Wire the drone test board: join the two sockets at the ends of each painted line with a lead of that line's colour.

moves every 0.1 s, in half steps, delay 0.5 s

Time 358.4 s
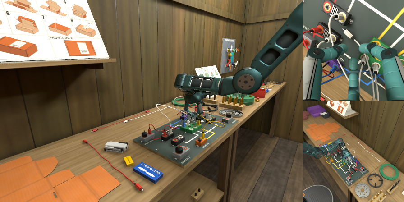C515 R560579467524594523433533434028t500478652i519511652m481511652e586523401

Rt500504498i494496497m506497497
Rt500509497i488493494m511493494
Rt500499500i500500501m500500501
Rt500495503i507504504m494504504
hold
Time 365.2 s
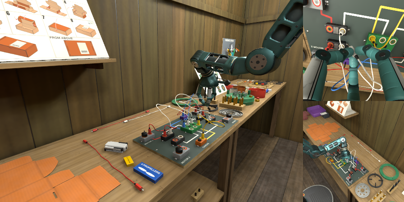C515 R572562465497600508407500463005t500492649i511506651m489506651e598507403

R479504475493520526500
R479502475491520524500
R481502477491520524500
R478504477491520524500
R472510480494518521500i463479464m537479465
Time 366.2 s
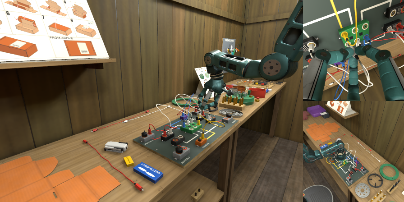C515 R563564453456590503410456501005t500492649i510506651m489506651e607512397

R499536499499500501500
R501536501
R501534501
R500534500
R500524500
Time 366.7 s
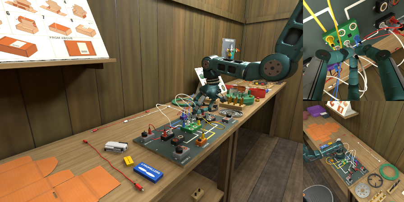C515 R555569451450586505414450508005t500492649i510506651m489506651e607512395

hold
hold
R500500500
hold
R500502500501500501500
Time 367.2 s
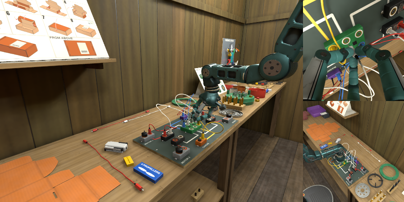C515 R555578451449586504414449509005t500492649i510506651m489506651e606512396

R501504499503500506500
R504506498503500508500
R503508500502500507500
R501508501
R500508500
R500508500
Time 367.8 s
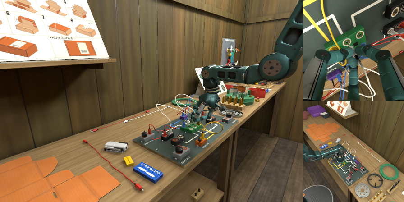C515 R555579451449586505414449508005t500492649i510506651m489506651e606512396

hold
hold
hold
R497506500
R497510500
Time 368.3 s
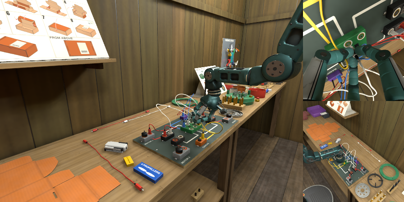C515 R555581450446584506417445508005t500492649i510506651m489506651e608513394

R497514500
R497516500
R497516500
R497518500
R496522502
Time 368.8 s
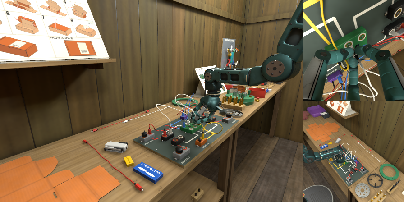C515 R555582451446584506417445508005t500492649i510506651m489506651e608513394

R494524500
R492524500
R492524500
R492524500
hold
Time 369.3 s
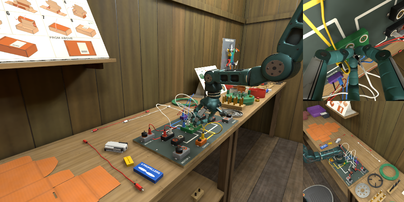C515 R555584451445583506417445507005t500492649i510506651m489506651e607512395

R490524502
hold
hold
R494512500
R500504500
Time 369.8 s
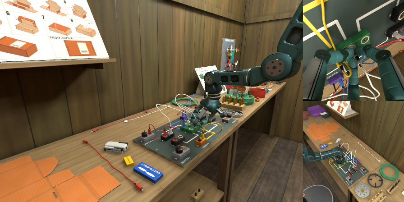C515 R555585451445583506417445507005t500493648i511506651m489506651e607512396

R500502500
R500500500i463479466m536479466
R500498500t500516490i471483477m528484477
Rt500501499i489494493m511494493
Rt500490504i504502501m496502501
Rt500489504i506503501m494503501
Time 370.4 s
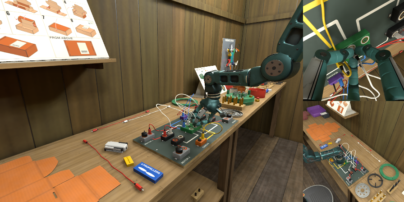C515 R555585451446584506417445507005t500492648i511506651m489506651e607512395

Rt500489504i506503501m494503501
Rt500495502
Rt500495502i501501500m499501500
Rt500495502
R500498500
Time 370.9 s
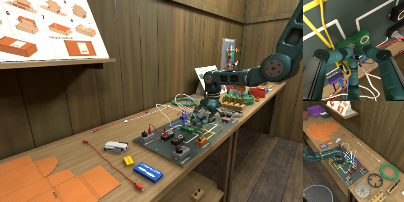C515 R555584451446584506417445508009t500489649i512507652m488507652e607512395

R501492499t500494502m501500500
R501488499
R500486500
Rt500502499
R500496500t500503499
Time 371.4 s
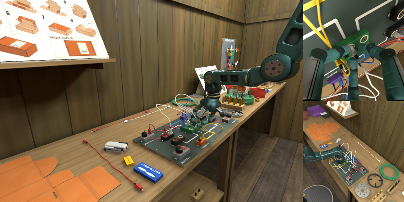C515 R555584451445584506417445508021t500483652i517510653m483510652e608512395

Rt500503499
hold
R499496501
R500480500
R500462500t500498500i502501500m497502500
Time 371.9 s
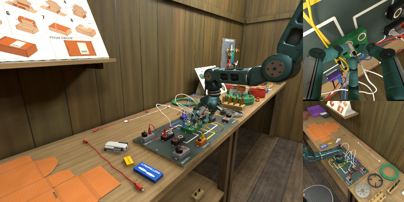C515 R555582450446584506417445508024t500479653i517510653m484509652e608513394

R500444500t500496500i503502500m496502500
R501432499501500501500t500497500i502501500m498501500
R508420491509500508500t500494499i504503500m496503500
R516412482515500516500t500496500
R520406478521500522500t500498500
R522406476522500523500
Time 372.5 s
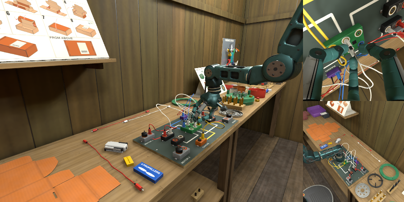C515 R555576451446584506417445508025t500479653i518510652m482510652e608513394

R522408476522500523500
R520408478521498522500
R519406479521498522500
R518412481521500522500
R512444487515500514500
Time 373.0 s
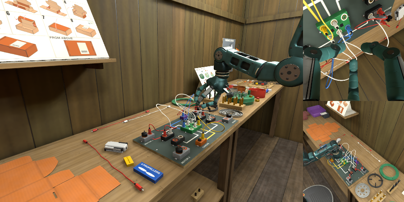C515 R558554448437576515423436501036t500474652i522513652m478513652e614515386

hold
hold
hold
R499500501
hold
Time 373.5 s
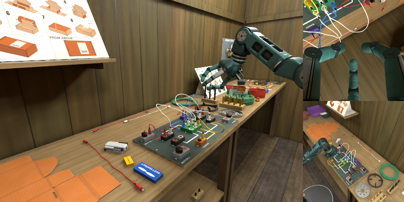C515 R563531442424559528436424488036t500474652i523513653m477513652e621516375

B507500500
B518500500
B532500500
B544500500
B555500500
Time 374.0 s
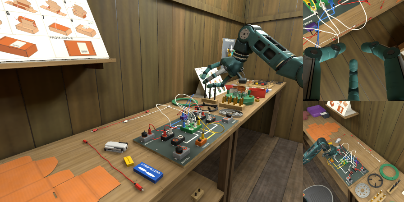C515 R563530442424558528437424487036t500474652i523513653m477513652e622516373

B562500500
B566500501
B567500501
R501500499 B566500500
B561500500
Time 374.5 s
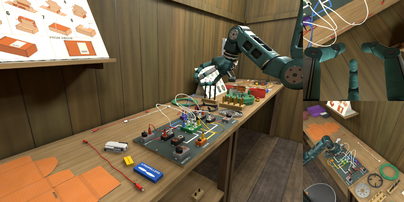C515 R553529452424558528437423487036t500474652i523513653m477513652e614516381

B553500500
B542500500
B530500500
B517500500
hold
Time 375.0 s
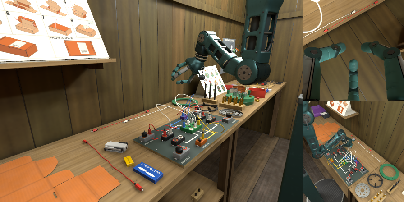C515 R529530476424558528437424487036t500474652i523513653m477513652e591516405

hold
hold
hold
hold
hold
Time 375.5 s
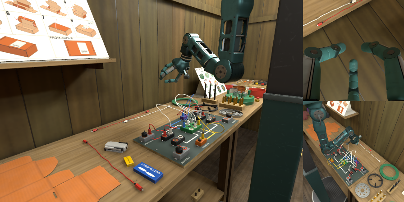C515 R517530489424559528437424487036t500474652i523513653m477513652e577516419

hold
hold
hold
R505484507511496497500t500505500i496497500m504498500
R506470520524492489500
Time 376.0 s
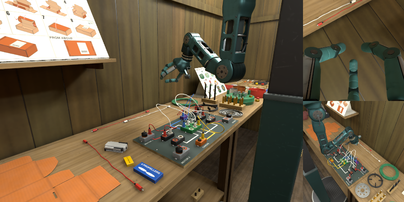C515 R518530488424558528437424487036t500474652i523513653m477513652e577516419

R512462549536490479500t500505500i496497500m504498500
R517462579541490467500t500505500i495497500m504498500
R521464604541490459500m504498500
R522472615536492452500t500506497i491495496m509495496
R520480619529496445500t500501500i499499500m502499500
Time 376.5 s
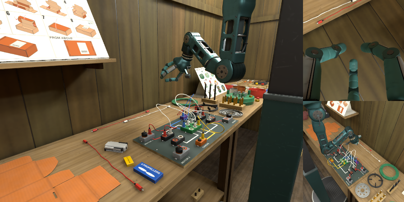C515 R518528489424558530436425482031t500476652i521512653m479512652e577516419

R517484620519498441500t500504498i494497497m505497497
R513486616509498440500t500509496i489494494m510494494
R509490609500498438500t500498501i503502501m498501501
R502494598491498440500m494503504
R498496588484496441500
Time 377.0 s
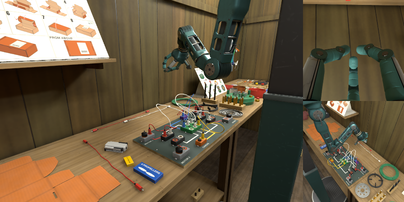C515 R524520512442569544420461456014t500484651i512507651m487508651e569515432

R496496572477496446500
R494496563474494451500
R491496554474490454500
R488498549477486460500
R485500537486482468500
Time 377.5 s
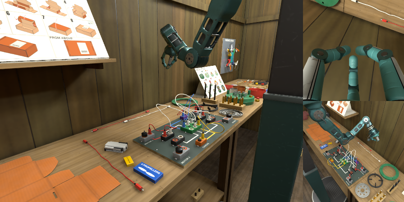C515 R527517540483588543413507452015t500484652i513508651m487508652e554504457

R484500529493480478500
R488502516498486487500
hold
R500500500
hold
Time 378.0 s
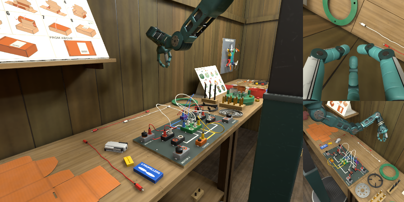C515 R526517554518595524425529440018t500482652i515509652m485509653e539483476

hold
R500506500
R500514500e500512500
R500524500e500524500
R501532499e500536500
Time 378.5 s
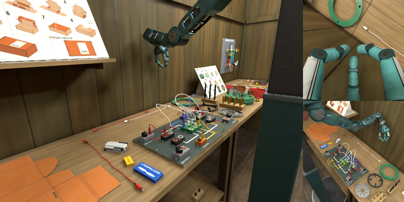C515 R524517557524594524433534434018t500482652i515509652m485509653e536477478

R500540500e500538500
R500550500e500540500
R500548500e500540500
R500542500e500540500
R500540500e500540500
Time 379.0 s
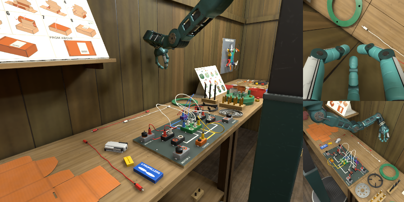C515 R525520557524594524433534434018t500482652i515509652m485509653e536480478

R500538500e499540501
R500540500e500540500
R500538500e499540501
R500538500e500540500
R500538500e499540501
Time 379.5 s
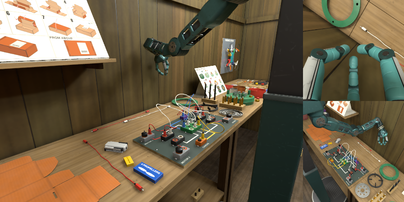C515 R525532557524594524433534434018t500482652i515509652m485509653e536490478

R500542500e500542500
R500542500e500542500
R500542500e500542500
R500540500e500542500
R500542500e500542500
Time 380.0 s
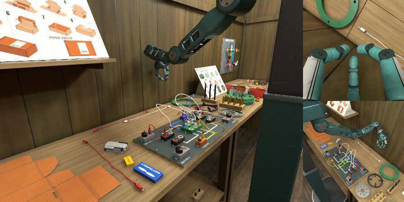C515 R525542557524594524433534434018t500482652i515509652m485509653e536500478

R500542500e500542500
R500544500e500542500
R500540500e500542500
R500540500e500542500
R500542500e500542500
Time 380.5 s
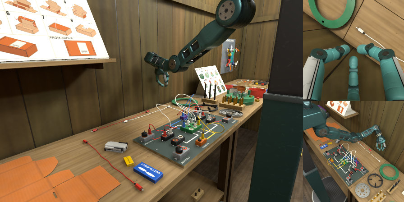C515 R525553557524594524433534434018t500482652i515509652m485509653e536511478

R500542500e500542500
R500542500e500542500
R500540500e500542500
R500540500e500542500
R500540500e500542500
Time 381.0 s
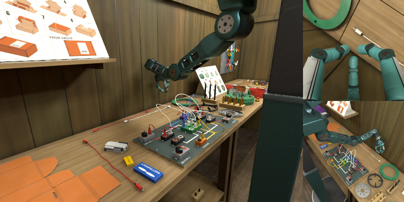C515 R525564557524594524433534434018t500482652i515509652m485509653e536522478

R500540500e500542500
R500534500e499540501
R500526500e499536501
R500514500e499522501
hold
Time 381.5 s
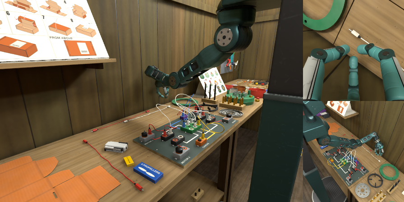C515 R525575557524594524433534434018t500482652i515509652m485509653e536533478

hold
R500502497
hold
R500502500
R506512503500502500500
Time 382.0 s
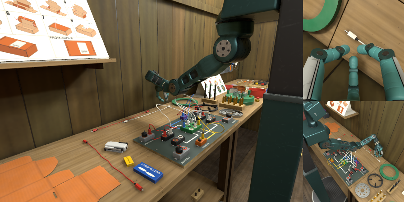C515 R525581558524594524433534434018t500482652i515509652m485509653e536542478

R523540505497506500500
R534564507497508500500
R529558507
R513536504
R501518501
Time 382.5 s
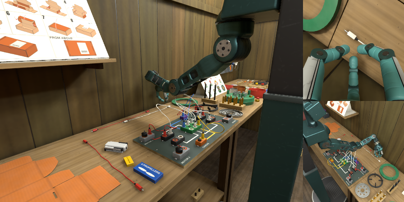C515 R525581557524594524433534434018t500482652i515509652m485509653e536542478

R500512500
R504508504
R509508508
R512510511t500500501
R510510509t500502501i498499500m503498500
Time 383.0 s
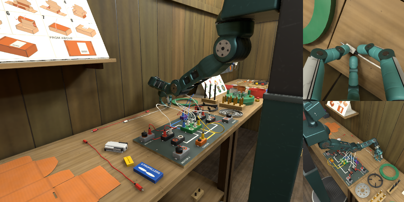C515 R530593559525594522430533437018t500482652i515509652m485509653e539543479

R507510504t500498501i497498501m504498500
R506508503m499500500
R506510503i496498500
R507508504t500507497i494496496m508495496
R504506504t500509497m510494496
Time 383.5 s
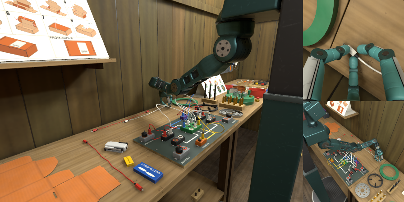C515 R531593560525594522430533437017t500484652i515509652m486508652e539542480

R503502503t500509497i494496496m510493496
R501496501t500508497i492495495m510493495
R500488500t500509496i490494495m511493494
R500474500i489493494m512492493
R500462500t500507496i488492493m513491492
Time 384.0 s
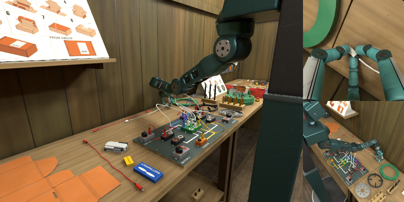C515 R533593561525594522430533437013t500484652i512507652m487508652e540542481

R500454500t500507497i487492492m514491491
R500458500t500507496i486491491m515490490
R500474500t500508496i485491490m516490490
Ri484490490m517490490
Rt500509495i483490489m518489488
